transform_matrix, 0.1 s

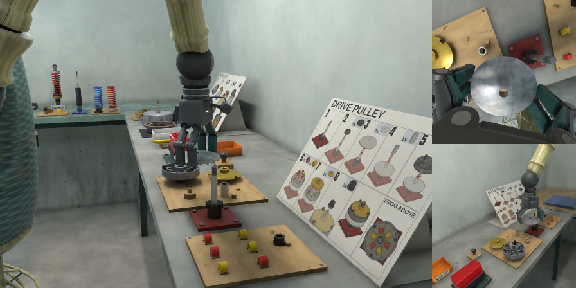R 543 -131 928, 1 -1 -100, -79 -62 0, 110. Camera 122 -948 1186, 49 84 -23, 87 -50 0
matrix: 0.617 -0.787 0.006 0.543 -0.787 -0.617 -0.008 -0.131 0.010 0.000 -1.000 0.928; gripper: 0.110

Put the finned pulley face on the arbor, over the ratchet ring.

matrix: 0.615 -0.788 0.003 0.542 -0.788 -0.615 -0.012 -0.173 0.011 0.005 -1.000 0.952; gripper: 0.098
